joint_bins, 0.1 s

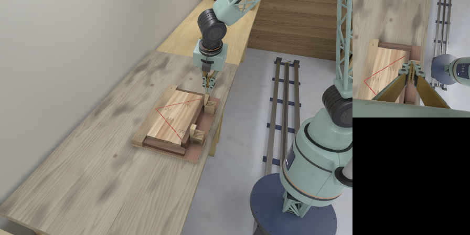R joints -12 16 124 -25 46 121, 587 15 150, 2 -30 -95, -100 1 -3, 0. Torso joints 10. Base. Camera 412 946 786, 25 -71 -66, -94 -34 0

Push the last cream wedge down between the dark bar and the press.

138 127 128 151 125 101 0 128 128 128 128
